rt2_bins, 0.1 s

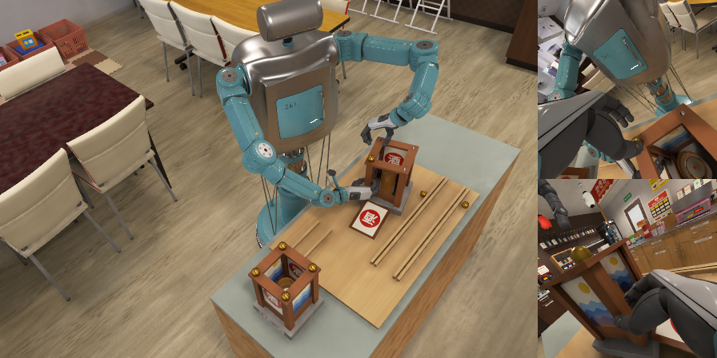R 433 120 932, -56 75 -34, 80 60 -1, 18, tips 15 29 124, 20 62 125, 4 63 126. L 417 151 1109, -1 0 -100, 74 67 0, 36, tips 15 -21 124, 24 -72 125, 7 -72 125. Base. Camera 1280 -565 2101, -65 22 -73, 42 90 -10

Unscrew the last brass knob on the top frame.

0 128 128 128 128 128 128 246 128 128 128 128 128 128 128 128 128 130 124 120 128 128 123 159 128 128 128 128 128 128 128 128 128 128 128 128
